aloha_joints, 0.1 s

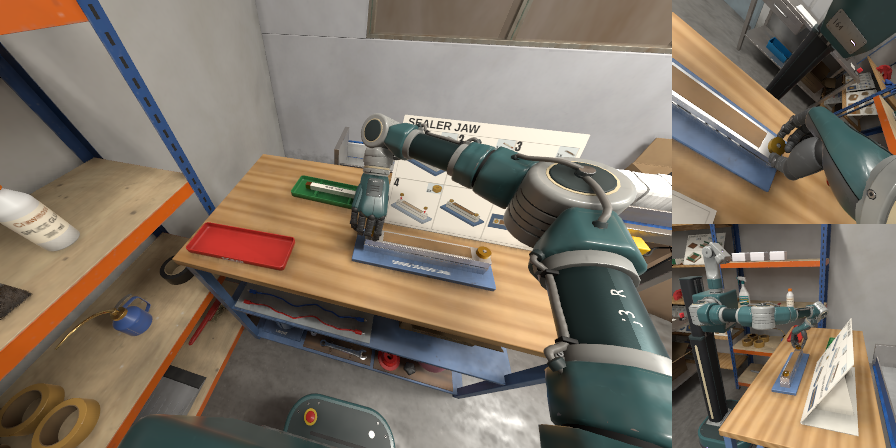R joints 93 13 -99 66 125 -106 -126, 509 4 85, 1 1 -100, -100 -2 -1, 18, tips 22 30 124, 23 71 127, 4 54 121, -12 59 122, -27 62 110. Torso joints 599. Base. Camera 132 18 517, 65 14 -75, 21 -98 0
[1.629, 0.225, -1.726, 1.147, 2.185, -1.848, -2.206, 0.19, 0.022, 0.030, 0.124, 0.023, 0.071, 0.127, 0.004, 0.054, 0.121, -0.012, 0.059, 0.122, -0.027, 0.062, 0.110, 0.599, 0.000, 0.000, 0.000]

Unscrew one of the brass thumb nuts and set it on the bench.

[1.632, 0.230, -1.729, 1.152, 2.184, -1.859, -2.199, 0.22, 0.022, 0.029, 0.123, 0.024, 0.075, 0.127, 0.004, 0.061, 0.122, -0.012, 0.065, 0.122, -0.027, 0.067, 0.110, 0.599, 0.000, 0.000, 0.000]
